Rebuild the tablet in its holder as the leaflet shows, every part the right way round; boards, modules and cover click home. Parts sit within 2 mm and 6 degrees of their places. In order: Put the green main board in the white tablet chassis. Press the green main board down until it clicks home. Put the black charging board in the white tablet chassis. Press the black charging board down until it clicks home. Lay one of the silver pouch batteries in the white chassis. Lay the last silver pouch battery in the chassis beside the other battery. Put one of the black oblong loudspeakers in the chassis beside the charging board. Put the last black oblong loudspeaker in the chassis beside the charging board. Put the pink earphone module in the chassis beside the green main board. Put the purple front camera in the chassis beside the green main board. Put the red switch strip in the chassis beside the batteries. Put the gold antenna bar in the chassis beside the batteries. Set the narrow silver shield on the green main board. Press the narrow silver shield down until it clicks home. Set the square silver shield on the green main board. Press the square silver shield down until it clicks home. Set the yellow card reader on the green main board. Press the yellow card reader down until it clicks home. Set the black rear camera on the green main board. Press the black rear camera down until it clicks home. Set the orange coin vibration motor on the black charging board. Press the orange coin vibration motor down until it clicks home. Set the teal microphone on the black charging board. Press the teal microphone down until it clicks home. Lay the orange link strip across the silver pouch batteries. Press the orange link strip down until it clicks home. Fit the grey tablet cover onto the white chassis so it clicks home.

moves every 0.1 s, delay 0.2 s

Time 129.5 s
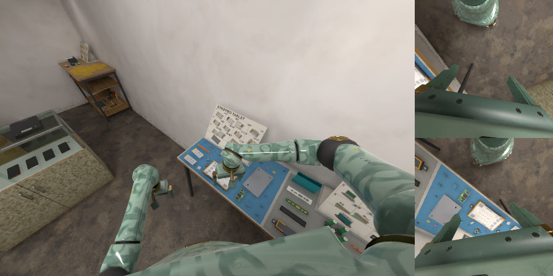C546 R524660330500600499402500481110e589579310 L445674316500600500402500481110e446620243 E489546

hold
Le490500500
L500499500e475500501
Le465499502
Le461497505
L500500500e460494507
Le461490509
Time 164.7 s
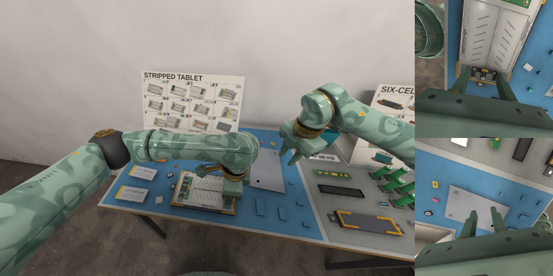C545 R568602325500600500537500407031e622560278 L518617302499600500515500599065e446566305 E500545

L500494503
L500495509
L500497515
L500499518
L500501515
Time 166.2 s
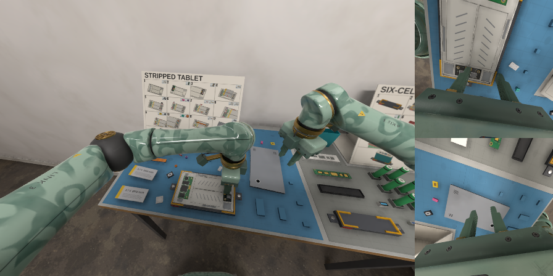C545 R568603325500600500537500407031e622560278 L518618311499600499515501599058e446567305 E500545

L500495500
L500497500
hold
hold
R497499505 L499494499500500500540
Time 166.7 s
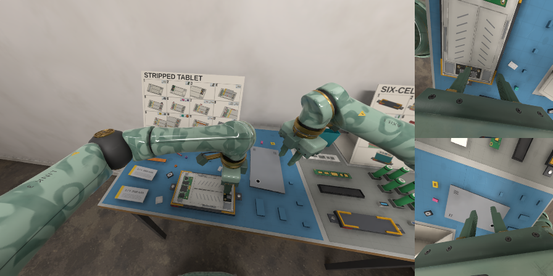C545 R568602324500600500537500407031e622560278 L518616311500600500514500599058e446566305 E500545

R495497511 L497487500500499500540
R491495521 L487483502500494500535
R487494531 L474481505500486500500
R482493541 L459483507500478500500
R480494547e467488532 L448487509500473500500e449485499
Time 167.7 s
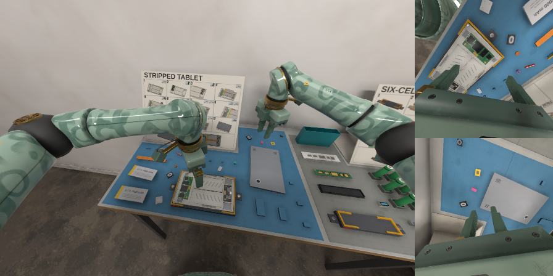C545 R554601356500600498538499407031e600554298 L486605316500600501458500591105e418554304 E500545

R492529520e476507507 L441505510499470501500
R496524511 L443509510500469500500
R498517505502500500500 L446511509500470500500
R499509502 L455513507500474501500
R500504501 L466514505500478501500
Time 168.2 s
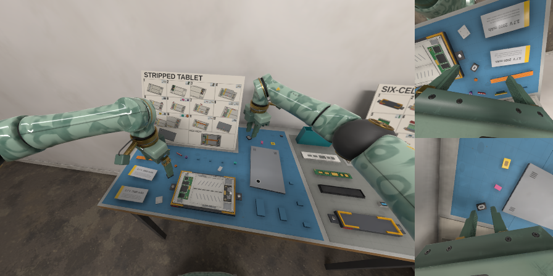C545 R549614369500600499537499407031e583558304 L456608322501600500416501554105e393553291 E500545

L477513504500484501500
L486509503500490500500
L493506501500494500500
L498503500500497500500
hold
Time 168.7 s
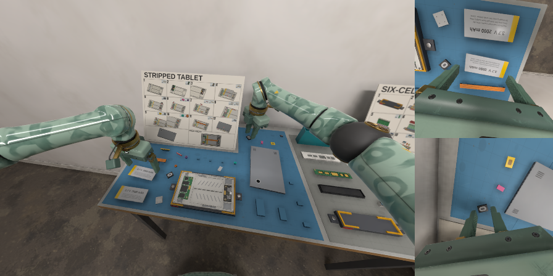C545 R549616369500600500537500407031e582559304 L441615324500600500403500525105e383554282 E500545

L500500499
hold
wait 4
L501498499
hold
L500499500
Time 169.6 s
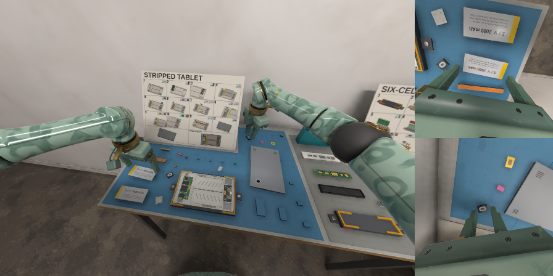C545 R549616369500600500537500407031e582559304 L441615324500600500403500524105e383554281 E500545

hold
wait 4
L500502499
L500505499
L500507499
L500506500
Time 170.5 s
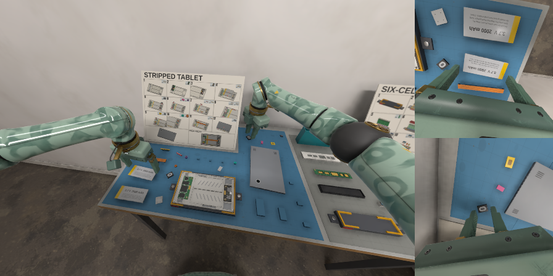C545 R549616369500600500537500407031e582559304 L441616324500600500403500524105e383555281 E500545

L500505500
L500503499
L500502499
hold
hold
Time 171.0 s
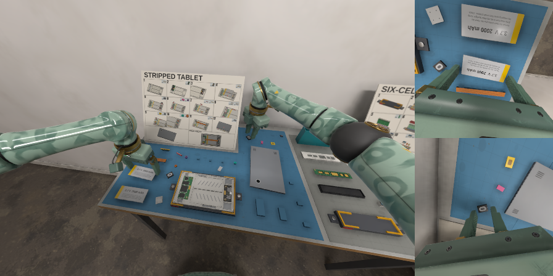C545 R549616369500600500537500407031e582559304 L441619324500600500403500524105e383556281 E500545

hold
L500500500501500501493
hold
L500499499500500500500
L500499499
hold
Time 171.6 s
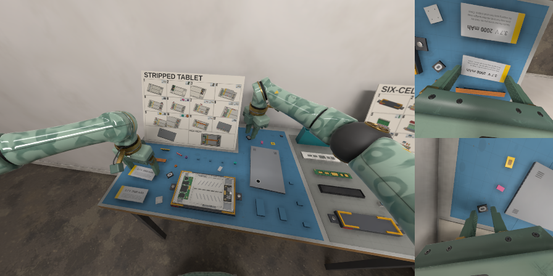C545 R549616369500600500537500407031e582559304 L441619325499600501403499524098e383556281 E500545

hold
L501500500500500500495
hold
L500499499
L500499499500500500504
hold
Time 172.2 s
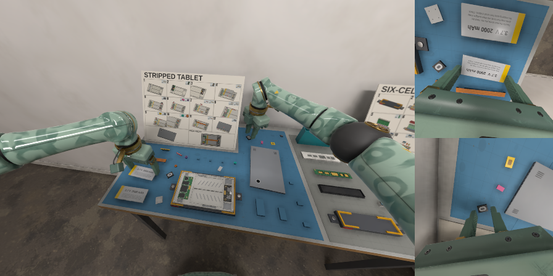C545 R549616369500600500537500407031e582559304 L441619324500600500403500524097e383556282 E500545

hold
L500494500
L502487499
L511481497
L522477495500499500500
L537478493500498500500
L548483491
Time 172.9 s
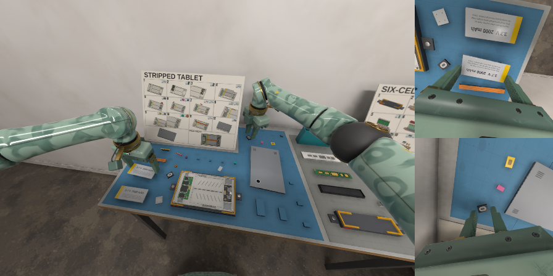C545 R549616369500600500537500407031e583559304 L445613324500600500403500524097e385553284 E500545

L554489489500499500500
L555493489500498500500
L555497489
L555500489500499499500
L555505489500498499500e546505519
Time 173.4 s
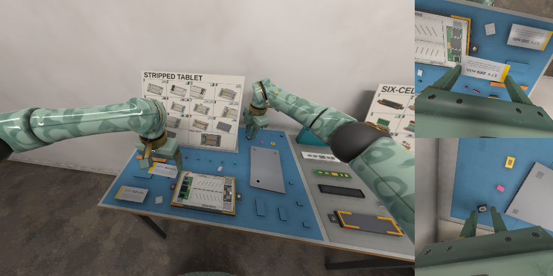C545 R549616369500600500537500407031e582559304 L471607319499600500402499520097e404548299 E500545

L553508489
L545511491500499499500
L535513493500499499500
R499499500 L522512495500498499500
L513510497500498499500
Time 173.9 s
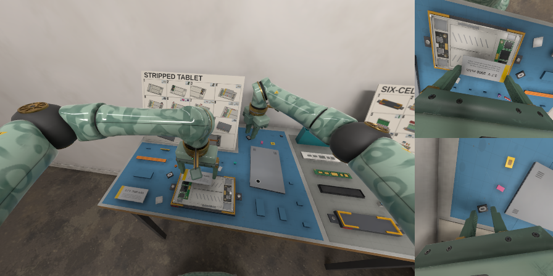C545 R549617369500600500537500407031e582559304 L495610315499600500402499518097e424550306 E500545

L506507499
L503504499500499499500
hold
hold
hold
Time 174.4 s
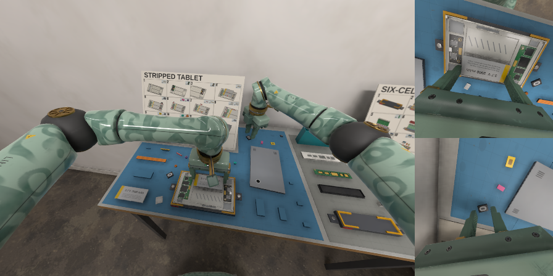C545 R549616369500600500537500407031e582559304 L502615313500600500401500515097e431553307 E500545

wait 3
L500501500501500501500
L499503499
L499503499
L499503499
L500502500
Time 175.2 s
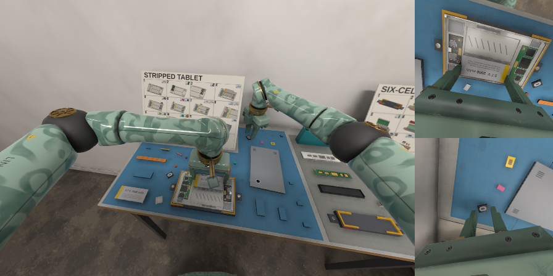C545 R549616369500600500537500407031e582559304 L502616313499600501401499515097e431553307 E500545

L500501500
L500501499
hold
hold
hold
